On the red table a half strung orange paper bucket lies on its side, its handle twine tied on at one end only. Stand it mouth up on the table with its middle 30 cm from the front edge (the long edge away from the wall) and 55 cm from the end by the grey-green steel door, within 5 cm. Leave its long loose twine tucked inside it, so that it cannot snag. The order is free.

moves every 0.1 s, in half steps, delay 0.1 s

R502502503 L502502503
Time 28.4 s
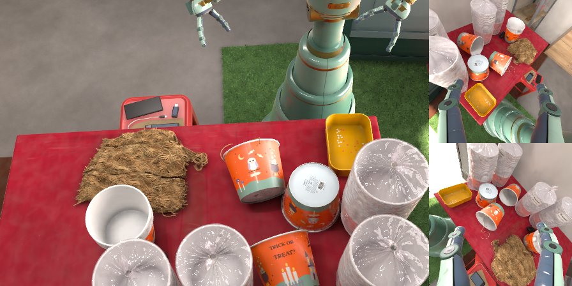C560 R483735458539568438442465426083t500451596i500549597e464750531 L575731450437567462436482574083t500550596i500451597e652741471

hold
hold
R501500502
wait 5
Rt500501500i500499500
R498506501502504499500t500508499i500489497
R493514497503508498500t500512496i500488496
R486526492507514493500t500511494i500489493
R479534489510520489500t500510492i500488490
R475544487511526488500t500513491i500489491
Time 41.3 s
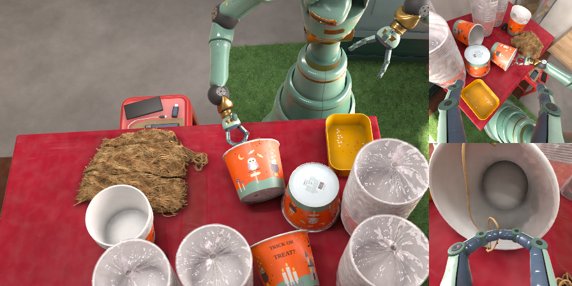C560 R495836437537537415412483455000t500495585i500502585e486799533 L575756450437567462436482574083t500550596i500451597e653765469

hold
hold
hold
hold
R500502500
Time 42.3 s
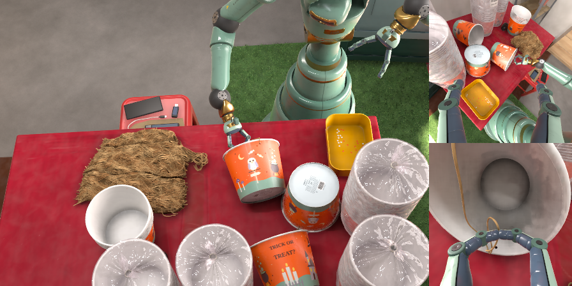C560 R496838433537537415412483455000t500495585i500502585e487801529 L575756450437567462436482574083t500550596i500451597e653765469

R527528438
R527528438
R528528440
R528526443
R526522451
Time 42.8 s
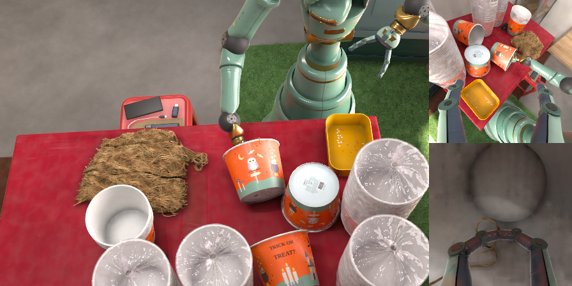C560 R503845416537537414412483455000t500495585i500502585e494807511 L575756450437567462436482574083t500550596i500451597e653765469

R519516467
R510510482
R503506493t500502498i500497497
Rt500495499i500506499 L499502503
Rt500491499i500511499
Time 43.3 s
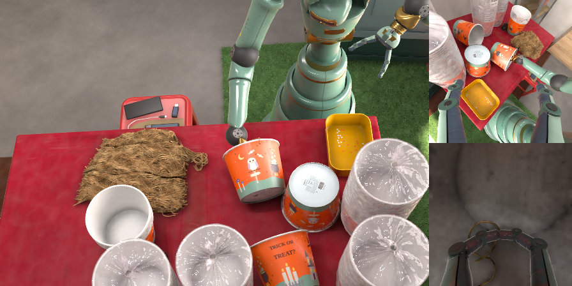C560 R507849408537537415412483455000t500495585i500502585e500808502 L575756450437567462436482574083t500550596i500451597e653765469

Rt500491500i500512500
hold
hold
hold
hold
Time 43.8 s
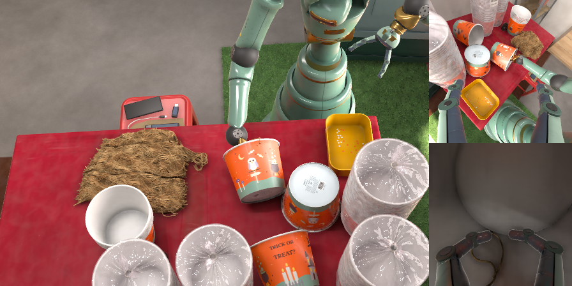C560 R507849408537537415412483455018t500485584i500514585e500808502 L575756450437567462436482574083t500550596i500451597e653765469

hold
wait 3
R500502500
hold
R498504501
hold
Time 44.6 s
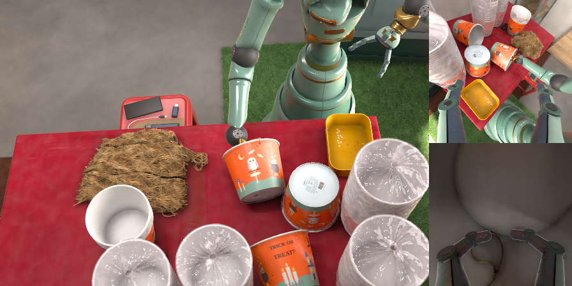C560 R507849407537537415412483455019t500485584i500515585e500808501 L575756450437567462436482574083t500550596i500451597e653765469

hold
hold
R496498509
R490492518
R482486535
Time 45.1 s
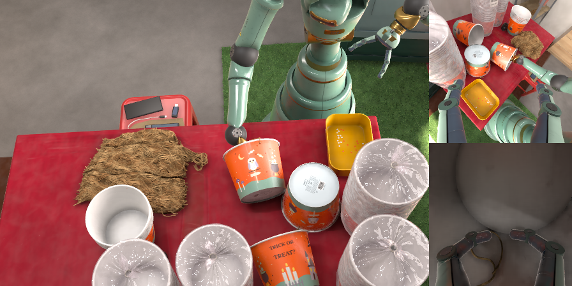C560 R507848409537537415412483455019t500485584i500515585e500808502 L575756450437567462436482574083t500550596i500451597e653765469

R475480551
R470474561e452482563
R467472568501502497500t500496500i500504500
R463474568501504494500
R458474564501504494500t500497500i500503500
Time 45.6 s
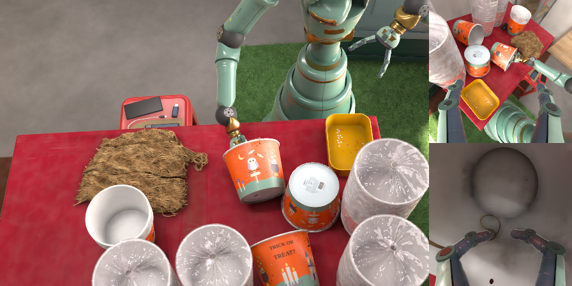C560 R499842424536537414411485456022t500483584i500516585e490804518 L575756450437567462436482574083t500550596i500451597e653765469

R449474551502506492500
R444478535503508486500
R442482520502508485500
R446486508501508487500
R461492498502506492500
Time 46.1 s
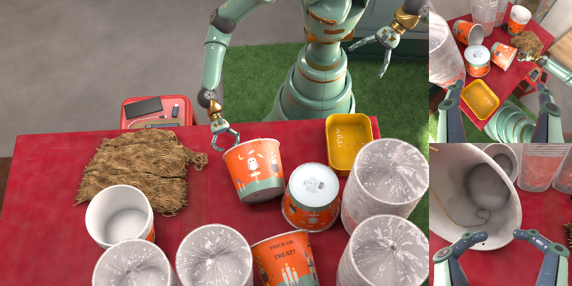C560 R484835434534535413408495462026t500481584i500518585e485799529 L575756450437567462436482574083t500550596i500451597e653765469

R479496497501504494500
R490500499
hold
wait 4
R503502501
hold
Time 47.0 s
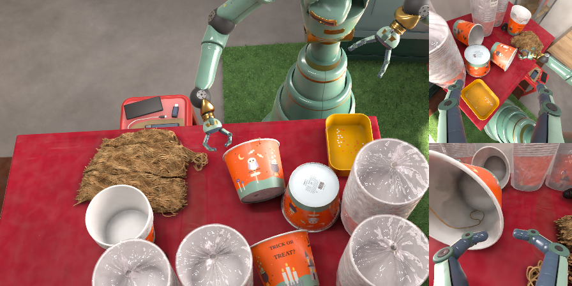C560 R480834433533535412407499464026t500481584i500518585e484799528 L575756450437567462436482574083t500550596i500451597e653765469

hold
hold
R503504498t500503499i500497499
R505506490t500508497i500489495
R509510480t500503499i500496499
R511512472t500508497i500488495
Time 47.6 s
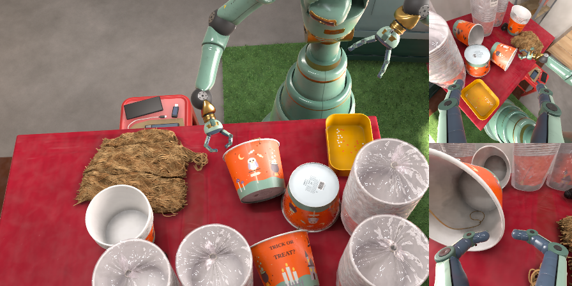C560 R481835432533535412407499464020t500484583i500515584e484799527 L575756450437567462436482574083t500550596i500451597e653765469

R511514469t500499501i500498501
R511514472t500505498i500490496
R509510480t500496503i500507504
R507506489t500497502
R504504495
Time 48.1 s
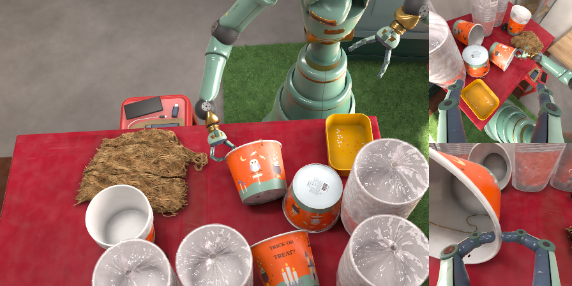C560 R483838424533535412407499464005t500489582i500506581e486802519 L575756450437567462436482574083t500550596i500451597e653765469

Ri500504501
hold
Rt500507500i500495500
Rt500507500
Rt500505500i500495500
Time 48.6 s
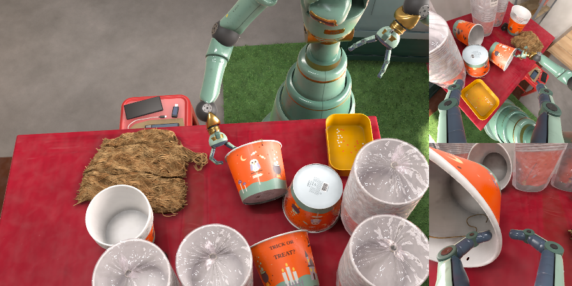C560 R484838424533535412407499464016t500487585i500513585e486802518 L575756450437567462436482574083t500550596i500451597e653765469

Rt500503500i500495500
Rt500502500i500495500
Rt500502500i500495500
Rt500503500i500495500
Rt500504500i500496500
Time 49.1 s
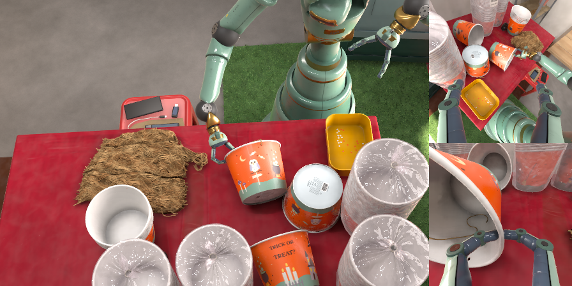C560 R484838424533535412407499464001t500493585i500506585e486802518 L575756450437567462436482574083t500550596i500451597e653765469

Rt500504500
Rt500502497i500494495
Rt500507492i500485487
Rt500512487i500480478
Rt500513488i500480479
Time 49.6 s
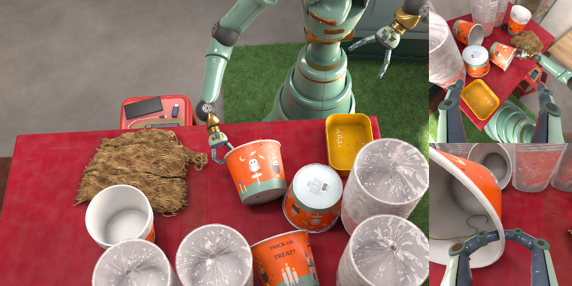C560 R484838424533535412407499464000t500495584i500503585e486802518 L575756450437567462436482574083t500550596i500451597e653765469

Rt500514488i500479479
hold
Ri500479478
Rt500514487
hold
